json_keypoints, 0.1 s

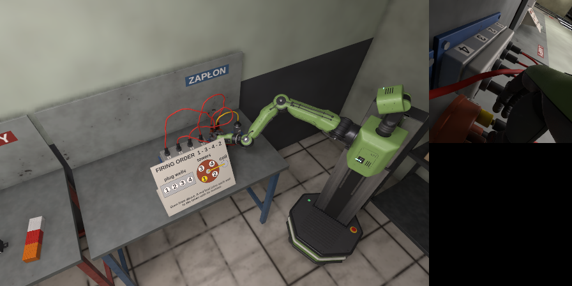R 390 -767 141, -28 -95 -16, 96 -28 -3, 27, tips 15 26 124, 23 67 125, 7 67 125, -10 40 66. Base. Camera 1238 22 1348, -49 -46 -75, -67 74 -1
{"arm": {"points": [423.8, -653.3, 159.7, 367.7, -760.4, 141.3, 412.3, -773.4, 139.7], "thumb": [14.6, 25.6, 123.9], "index": [23.2, 66.9, 125.3], "middle": [6.6, 67.2, 125.0], "ring": [-9.9, 40.3, 65.7]}, "base": [0.0, 0.0, 0.000]}

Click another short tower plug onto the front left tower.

{"arm": {"points": [424.9, -653.0, 164.1, 367.5, -759.9, 149.2, 411.9, -773.5, 147.9], "thumb": [14.8, 25.6, 123.7], "index": [23.3, 67.4, 124.9], "middle": [6.7, 67.3, 125.0], "ring": [-9.9, 40.3, 65.9]}, "base": [0.1, 0.0, 0.000]}
